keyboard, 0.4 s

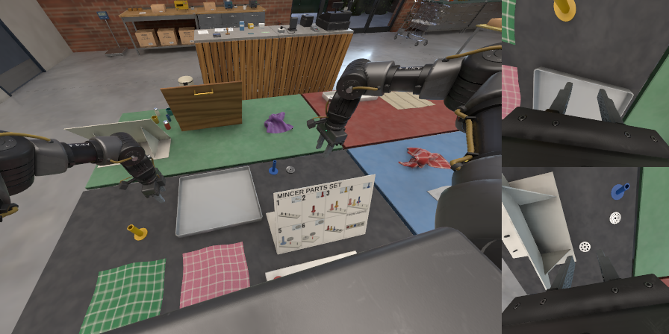R 291 486 490, 0 100 0, -25 0 97, 42. L -392 642 374, -1 100 0, -25 0 97, 47. Base. Head -14 50. Camera 796, 0 77 64, 100 0 0

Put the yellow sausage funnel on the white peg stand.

R> a1 w1 L> a2 s1 B 0 0 10.3
